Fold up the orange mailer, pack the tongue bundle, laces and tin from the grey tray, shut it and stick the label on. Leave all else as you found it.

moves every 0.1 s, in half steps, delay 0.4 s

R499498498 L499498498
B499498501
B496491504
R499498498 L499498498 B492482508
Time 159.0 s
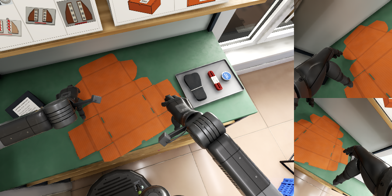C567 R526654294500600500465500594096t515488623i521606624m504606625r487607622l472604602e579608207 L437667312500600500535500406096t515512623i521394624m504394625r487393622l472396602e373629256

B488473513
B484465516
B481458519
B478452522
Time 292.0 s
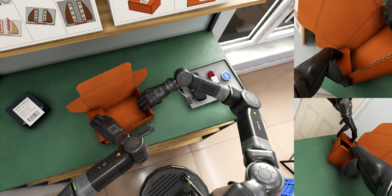C567 R505693317461590481421456457017t515533623i521567625m504565625r487566621l472577609e612677316 L463683290459591506559531425096t516509623i521397625m504395625r488396622l472397603e436644218

R506504504t502519493i499486496m500495498
R504494505499500496500r500497499
R501484504501502491500r500497499l500498500 Lm500524503
R501482504503502490500i500490498
R501484502i500492498m501497499l500498500
R503490501494502508500t503514495r501498500l500497500
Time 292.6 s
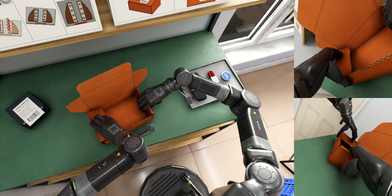C567 R505693316462590480421457457015t514534623i521564625m504564625r487566622l472577609e612677316 L463683290459591506559531425096t516509623i521397625m504396625r488396622l472397603e436644218

R505494502490500519500
R506498504485500524500
R506500506484502527500e526528484 Lm501522502
R506506506488502521500e524522485
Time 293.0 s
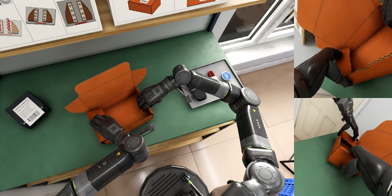C567 R505691317469594484417465456009t515538622i521561624m504562624r487564621l472576609e610673318 L462682290459591506559531425096t515510623i521397625m503397626r488396622l472397603e436643218

R506508506493502515500t503518493m500499499l501498500
R506514506 L488530491490494489500
R506518506
R504522505496500506500
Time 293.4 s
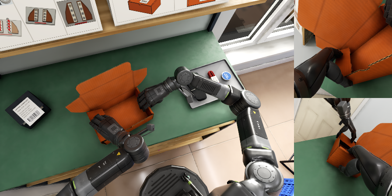C567 R505692317460589478422454458012t514535623i521562624m505562624r488563621l472575609e612677316 L463682290459591506559532425096t516510623i521397625m504397626r488396622l472397603e436643218

R504526505497500503500 Lt500495501m500522501
R504530505498502501500
R504534505499502498500
R503538503499500496500 Lm499522501
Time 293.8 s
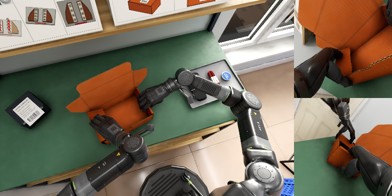C567 R505692317457587477423451459014t514534623i521564624m505563624r488564622l472576609e613678315 L462682290459591506559531425096t516510623i521397625m505397626r488396622l472397603e436643218

R501540504499500496500
hold
R501540504497500499500 L490530495t500496501
Lm499523502
